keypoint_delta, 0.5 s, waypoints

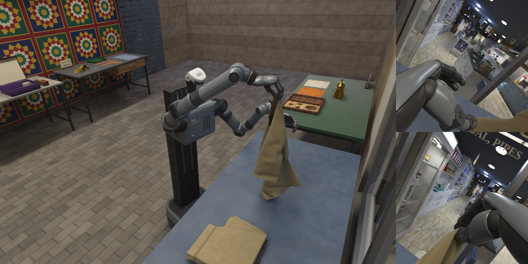R 348 447 1101, 51 85 -7, 79 -50 -35, 0, tips 16 40 124, 24 54 126, 6 51 127, -13 48 120. L 501 749 1344, -23 26 -94, -97 0 23, 62, tips 17 -7 124, 27 -86 125, 6 -86 125, -16 -86 121. Base. Camera 1071, -2 49 87, 100 5 0

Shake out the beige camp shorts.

R499500500500500500500500500t506539480i498477489m500485492r500501500 L499501500496501502505501500t500500500i500500500m500500500r499500500
